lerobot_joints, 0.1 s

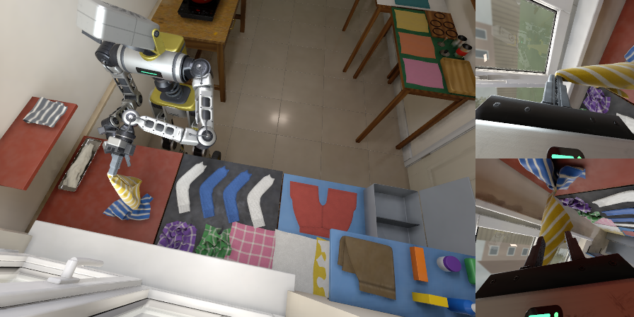R joints -2 1 -12 122 27 -54 123, 473 -58 984, 77 54 -34, -63 58 -51, 39. L joints 70 20 -62 111 10 -89 -26, 568 40 1185, 94 -6 -34, -34 -1 -94, 2. Torso joints 473. Base. Camera 779 552 1980, -43 -9 -90, -24 97 2
{"right_j1.pos": -2.1, "right_j2.pos": 1.1, "right_j3.pos": -11.7, "right_j4.pos": 122.2, "right_j5.pos": 27.5, "right_j6.pos": -54.2, "right_j7.pos": 122.7, "right_grip.pos": 36, "left_j1.pos": 69.5, "left_j2.pos": 20.4, "left_j3.pos": -61.7, "left_j4.pos": 110.7, "left_j5.pos": 10.4, "left_j6.pos": -89.4, "left_j7.pos": -26.0, "left_grip.pos": 2, "t1.pos": 472.9, "forward.pos": 0.0, "left.pos": 0.0, "turn_left.pos": 0.0}

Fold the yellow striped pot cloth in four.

{"right_j1.pos": -2.5, "right_j2.pos": 1.8, "right_j3.pos": -14.9, "right_j4.pos": 123.4, "right_j5.pos": 21.3, "right_j6.pos": -53.0, "right_j7.pos": 119.1, "right_grip.pos": 36, "left_j1.pos": 69.5, "left_j2.pos": 20.4, "left_j3.pos": -61.7, "left_j4.pos": 110.7, "left_j5.pos": 10.4, "left_j6.pos": -89.4, "left_j7.pos": -26.0, "left_grip.pos": 0, "t1.pos": 472.9, "forward.pos": -0.1, "left.pos": 0.0, "turn_left.pos": 0.0}
